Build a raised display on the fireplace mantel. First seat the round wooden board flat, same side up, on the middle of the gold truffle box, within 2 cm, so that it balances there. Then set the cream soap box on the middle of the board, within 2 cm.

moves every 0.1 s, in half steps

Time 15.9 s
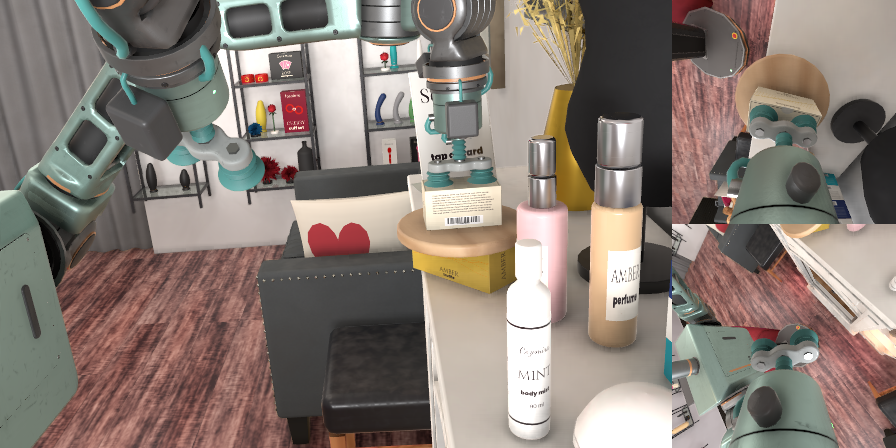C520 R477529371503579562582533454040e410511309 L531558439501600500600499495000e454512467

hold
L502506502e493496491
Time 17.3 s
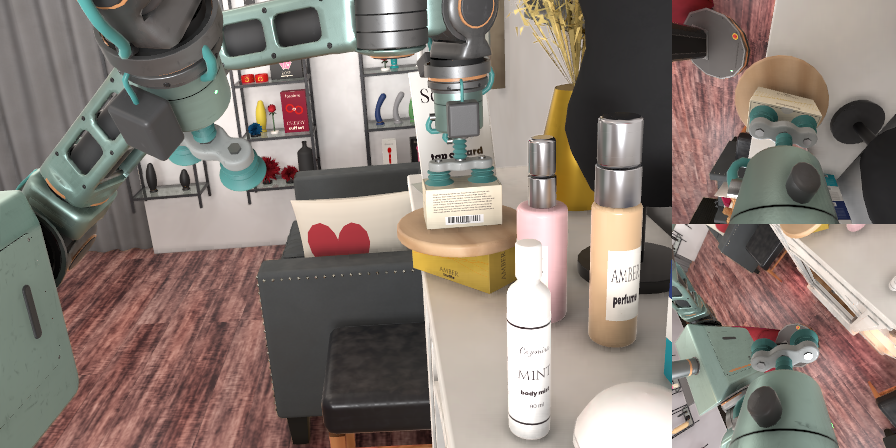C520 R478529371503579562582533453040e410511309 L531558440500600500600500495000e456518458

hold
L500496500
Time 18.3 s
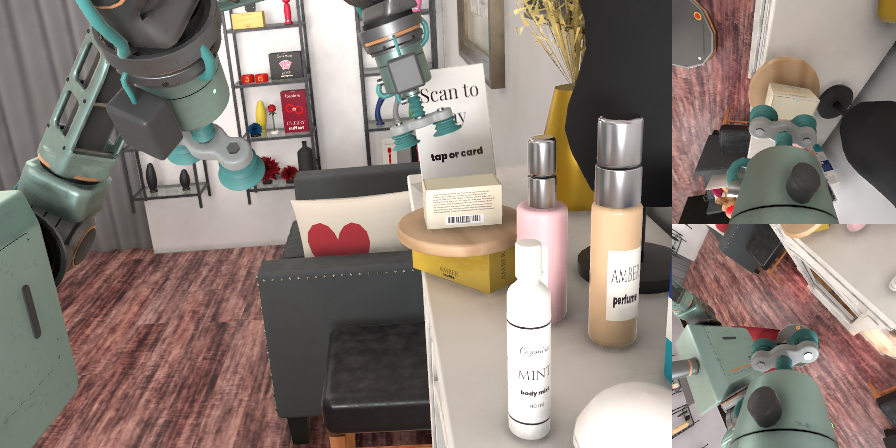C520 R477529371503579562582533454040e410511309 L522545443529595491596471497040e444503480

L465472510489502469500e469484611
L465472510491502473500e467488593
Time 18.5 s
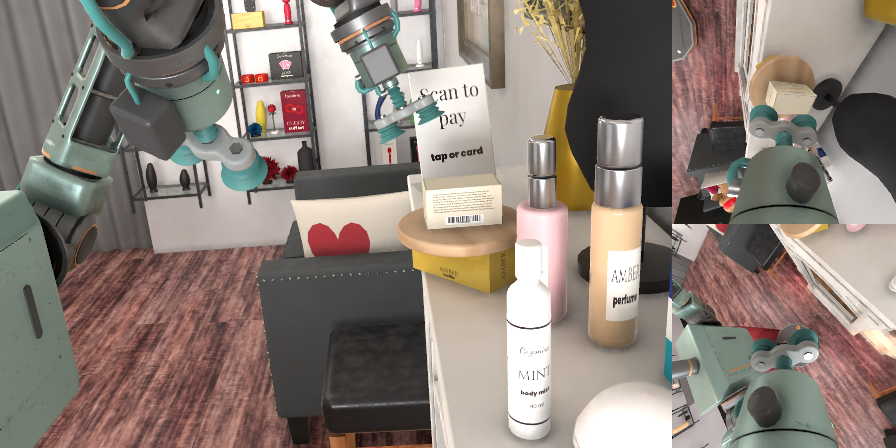C520 R478529372503579562582533454040e410511309 L518542444540591487592460498040e440501492

L469478509494500479500
L475484505496500485500
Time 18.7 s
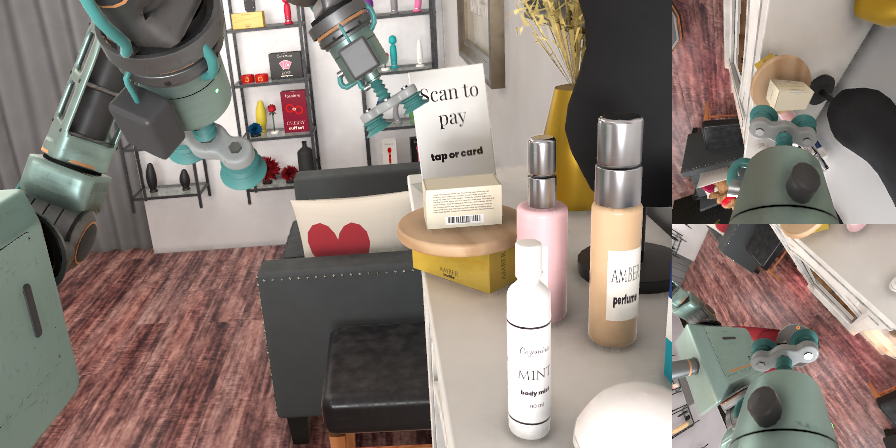C520 R478529372503579562582533454040e410511309 L515540445546587486588453499040e437500500

L488490503497500494500
hold
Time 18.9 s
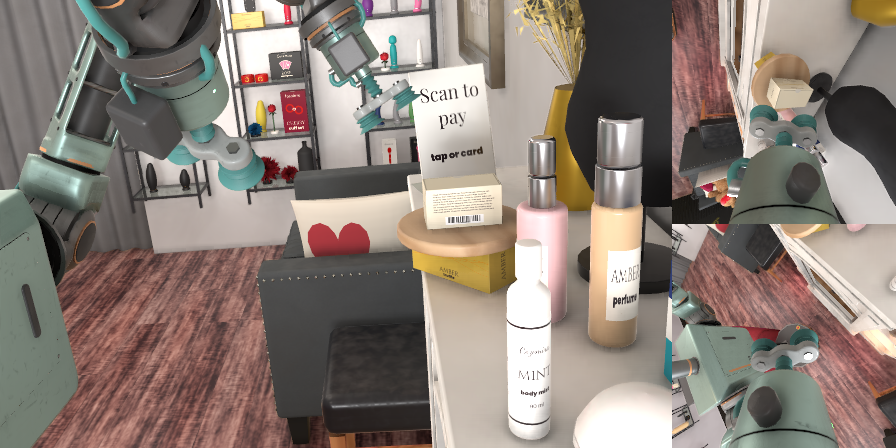C520 R477529372503579562582533454040e410511309 L513539445548586485587451499040e435499503

hold
hold
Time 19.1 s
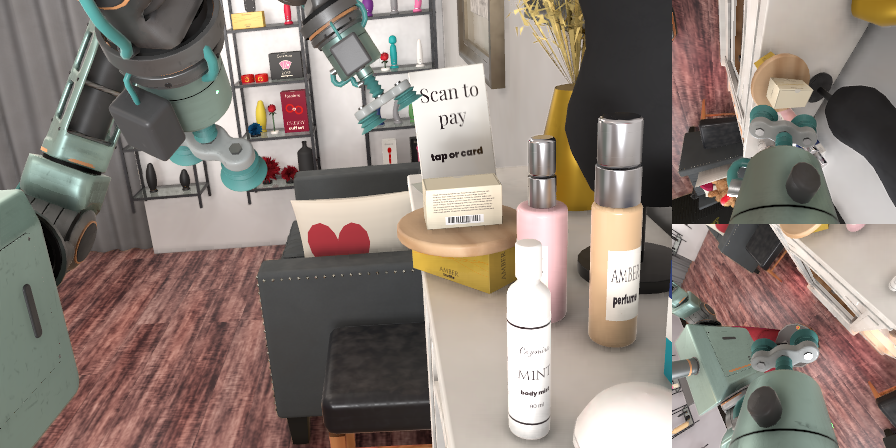C520 R478529371503579562582533453040e410511309 L514539445548587485588452499040e435499503

hold
hold
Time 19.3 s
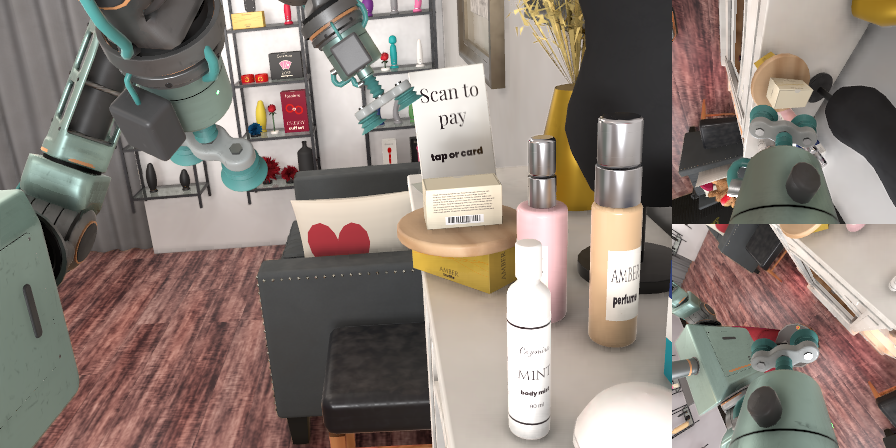C520 R478529371503579562582533453040e410511309 L514539445548587485588452499040e435499503

L496500500
L496498500
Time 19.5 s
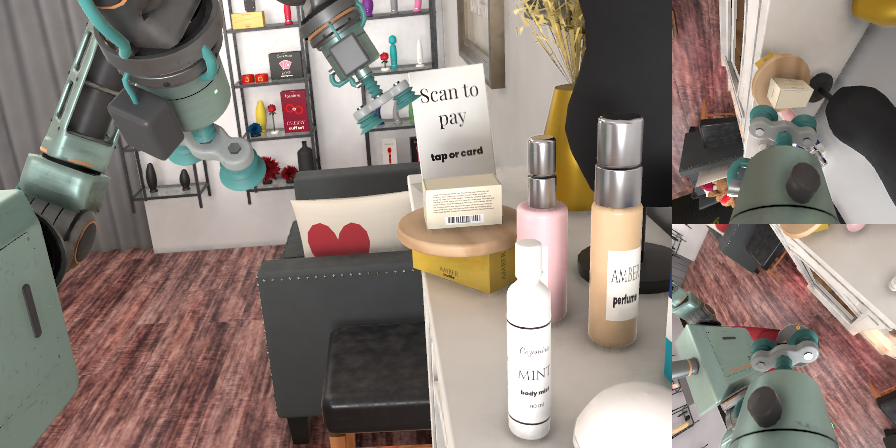C520 R478529371503579562582533453040e410511309 L513539445548587485588452499040e435499503

hold
L500500500
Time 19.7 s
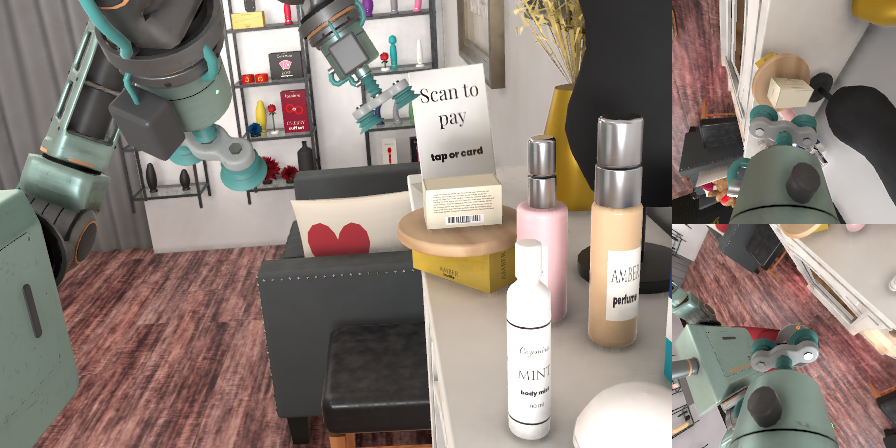C520 R478529371503579562582533453040e410511309 L513539445548587485588452499040e435499503

hold
hold
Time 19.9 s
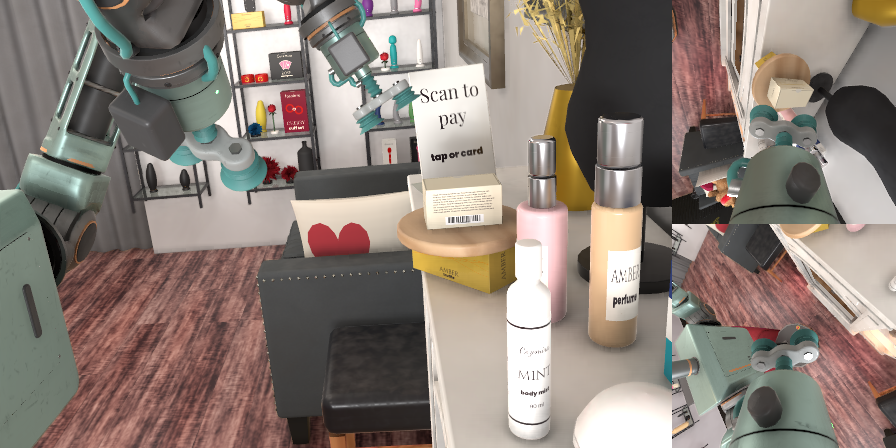C520 R478529371503579562582533453040e410511309 L513539445548587485588452499040e435499503

hold
hold
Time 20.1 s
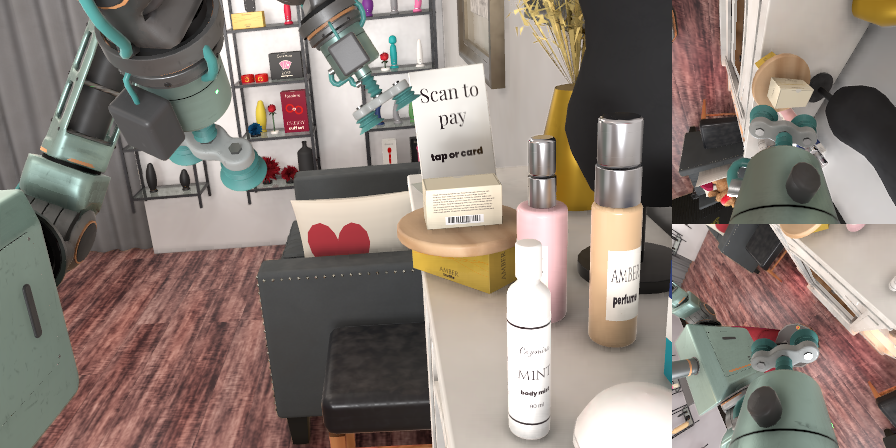C520 R478529371503579562582533453040e410511309 L513539445548587485588452499040e435499503

hold
hold
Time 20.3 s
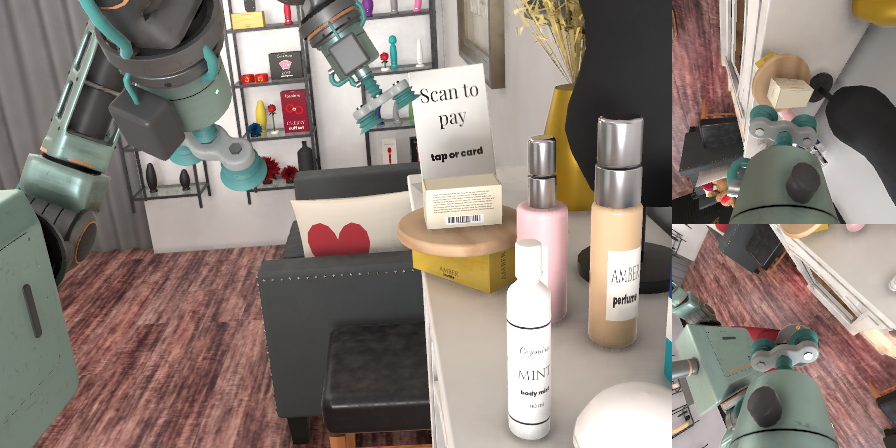C520 R478529371503579562582533453040e410511309 L513539445548587485588452499040e435499503

done
